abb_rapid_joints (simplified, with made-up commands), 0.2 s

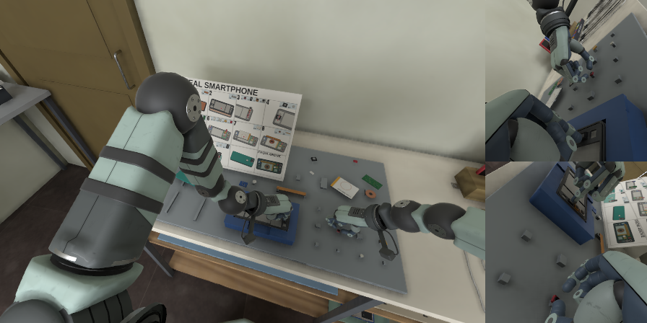R joints 105 39 45 97 17 -18 -101, 496 -131 25, 0 1 -100, 25 97 1, 5, tips 15 27 90, 15 52 92, 6 36 62, -8 34 56. L joints 119 4 4 119 -44 28 -68, 457 29 56, 19 -26 -95, -57 76 -32, 0, tips 18 -37 67, 15 -39 104, 5 -36 62, -8 -33 56. Torso joints 760. Base. Head 22 48. Camera 129 29 641, 62 25 -74, 37 -93 0
T_ROB_R: MoveAbsJ [104.9,39.1,45.5,96.9,16.9,-17.7,-101.5], v10, fine, tool0;
T_ROB_R: g_MoveTo 5.2;
T_ROB_R: Set_thumb [14.6,26.5,90.3];
T_ROB_R: Set_index [14.8,52.4,91.9];
T_ROB_R: Set_middle [5.5,36.2,62.3];
T_ROB_R: Set_ring [-8.5,34.0,55.5];
T_ROB_L: MoveAbsJ [119.2,4.2,4.3,118.7,-44.1,27.8,-67.8], v10, fine, tool0;
T_ROB_L: g_MoveTo 0.0;
T_ROB_L: Set_thumb [17.5,-37.1,67.3];
T_ROB_L: Set_index [14.6,-39.5,104.4];
T_ROB_L: Set_middle [4.9,-36.3,62.4];
T_ROB_L: Set_ring [-8.2,-33.4,56.1];
Set_torso [759.9];
Set_base [0.0,0.0,0.0];
Set_head [21.8,47.8];

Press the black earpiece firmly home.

T_ROB_R: MoveAbsJ [104.7,39.1,45.5,96.8,16.8,-17.8,-101.5], v10, fine, tool0;
T_ROB_R: Set_thumb [14.7,27.2,90.4];
T_ROB_R: Set_index [14.8,52.3,91.8];
T_ROB_R: Set_middle [5.5,36.3,62.5];
T_ROB_R: Set_ring [-8.5,34.0,55.6];
T_ROB_L: MoveAbsJ [119.2,3.8,4.3,118.8,-43.5,28.0,-67.4], v20, fine, tool0;
T_ROB_L: g_MoveTo 0.1;
T_ROB_L: Set_thumb [17.6,-37.3,67.6];
T_ROB_L: Set_index [14.5,-41.5,105.4];
T_ROB_L: Set_middle [4.9,-36.1,62.5];
T_ROB_L: Set_ring [-8.2,-33.2,56.3];
Set_base [-0.2,0.0,0.0];
